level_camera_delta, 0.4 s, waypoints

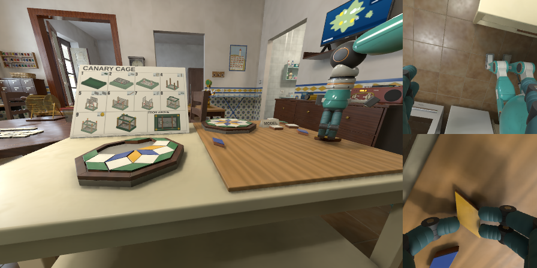R 398 137 439, -1 100 1, -68 0 -74, 20, tips 0 -20 130, 12 17 131, -12 17 131. L -401 -112 -21, 1 100 0, 95 0 32, 126, tips 0 75 145, 12 -74 147, -12 -74 147. Base. Head -19 16. Camera 156, 0 27 96, 100 0 0

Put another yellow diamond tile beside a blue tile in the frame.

R489481498500500500485t500505496i500495498m500495498 L500500500500500501500 B500500500 E501500
